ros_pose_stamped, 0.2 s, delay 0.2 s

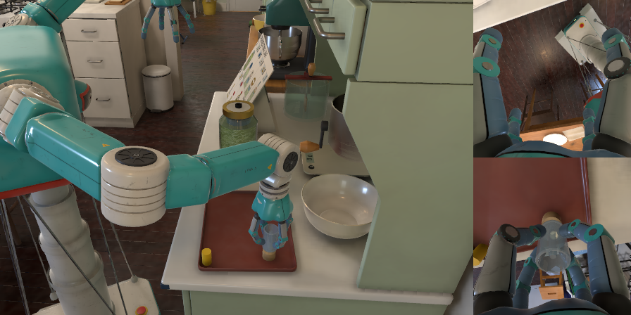R 446 -503 925, -1 -1 -100, 6 -100 1, 27, tips 0 -19 123, 20 0 122, 0 21 123, -20 0 122. L 420 91 1231, 0 0 -100, 0 -100 0, 126, tips 0 73 123, 73 0 123, 0 -73 123, -73 0 123. Base. Camera 116 -1025 1530, 36 76 -54, 91 -43 0
right_pose: {position: {x: 0.4456, y: -0.5029, z: 0.9248}, orientation: {x: 1.000, y: 0.028, z: -0.004, w: 0.005}}
right_gripper: {position: 0.0268}
right_thumb: {thumb_x: 0.0000, thumb_y: -0.0187, thumb_z: 0.1228}
right_index: {index_x: 0.0200, index_y: 0.0000, index_z: 0.1220}
right_middle: {middle_x: 0.0000, middle_y: 0.0215, middle_z: 0.1230}
right_ring: {ring_x: -0.0204, ring_y: 0.0000, ring_z: 0.1223}
left_pose: {position: {x: 0.4201, y: 0.0907, z: 1.2309}, orientation: {x: -1.000, y: 0.000, z: 0.001, w: 0.000}}
left_gripper: {position: 0.1261}
left_thumb: {thumb_x: 0.0000, thumb_y: 0.0727, thumb_z: 0.1231}
left_index: {index_x: 0.0728, index_y: 0.0000, index_z: 0.1231}
left_middle: {middle_x: 0.0000, middle_y: -0.0728, middle_z: 0.1231}
left_ring: {ring_x: -0.0728, ring_y: 0.0000, ring_z: 0.1231}
base: {forward: 0.0000, left: 0.0000, turn_left: 0.000}

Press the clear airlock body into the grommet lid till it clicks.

right_pose: {position: {x: 0.4455, y: -0.5030, z: 0.9300}, orientation: {x: 1.000, y: 0.028, z: -0.004, w: 0.005}}
right_gripper: {position: 0.0118}
right_thumb: {thumb_x: 0.0000, thumb_y: 0.0113, thumb_z: 0.1028}
right_index: {index_x: -0.0170, index_y: 0.0000, index_z: 0.0940}
right_middle: {middle_x: 0.0000, middle_y: -0.0191, middle_z: 0.0912}
right_ring: {ring_x: 0.0189, ring_y: 0.0000, ring_z: 0.0916}
left_pose: {position: {x: 0.4202, y: 0.0907, z: 1.2308}, orientation: {x: -1.000, y: 0.000, z: 0.001, w: 0.000}}
base: {forward: -0.0003, left: 0.0000, turn_left: 0.000}
